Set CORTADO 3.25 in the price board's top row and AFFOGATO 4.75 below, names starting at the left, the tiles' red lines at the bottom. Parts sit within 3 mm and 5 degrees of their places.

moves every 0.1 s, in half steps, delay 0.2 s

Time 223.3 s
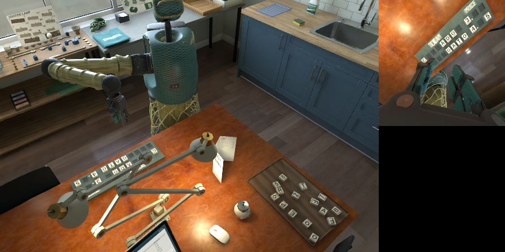C545 R400743498500600500407500537042e299702560

R504500498 B500500534
B500500544
R504498500 B500500554
B500500562
B500500568
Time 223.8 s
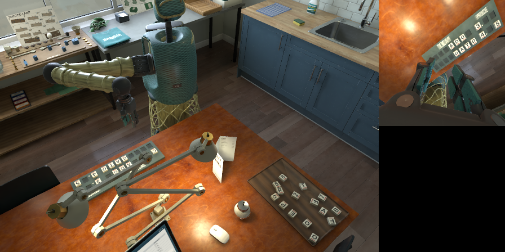C545 R419742492500600500403500525042e315702538

R504500500 B500500572
B500500575
B500500576
B500500575
B500500571
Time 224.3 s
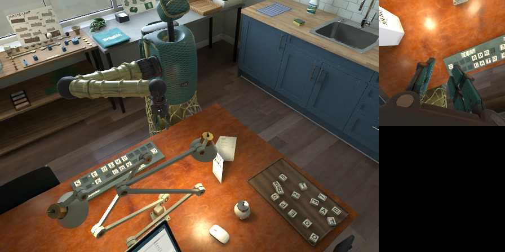C545 R465742488500600500400500498042e352701504

B500500566
B500500560
B500500551
B500500541
R496498502 B500500531
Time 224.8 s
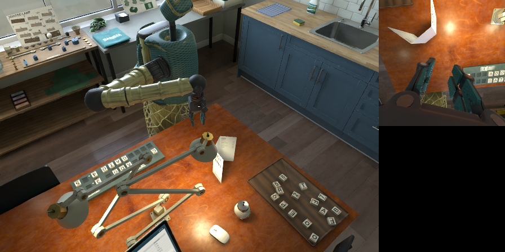C545 R507743496500600500404500473042e392701484

B500500520
R498500500
R498500500
hold
hold
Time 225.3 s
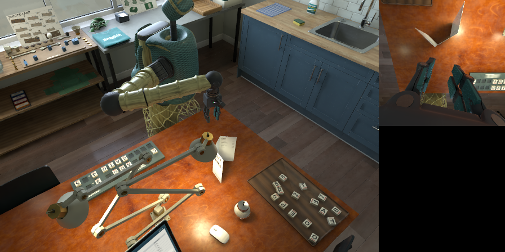C545 R519743501500600500406500465042e402702480

hold
R514504493500500500496
R529510483
R545516474
R560520467
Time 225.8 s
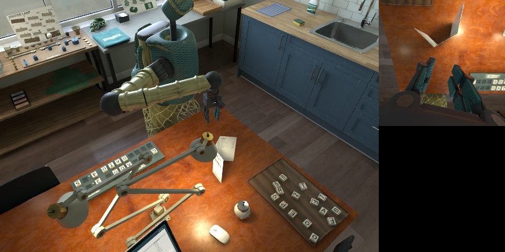C545 R521743499500600500406500465039e405701479

R576524458e569492490
R591532451
R597538449
R597540453e588496495
R596544459e590506495
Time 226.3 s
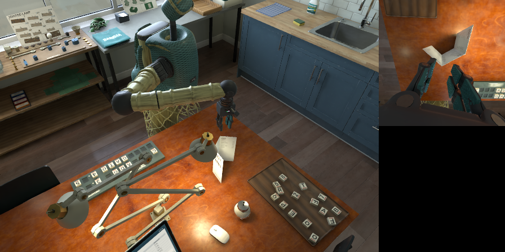C545 R541750488499600500406499465038e424698477

R596552463e592510497
R594560465e590516499
R590564467e588522501
R588566466e588522505
R586568468e586528506
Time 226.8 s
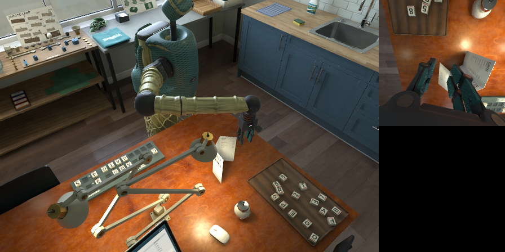C545 R567765477499600501406499465038e450701477

R584572468e586534508
R582574466e584540510
R576576462e581544512
R572578458e577550514
R565580451e575554516
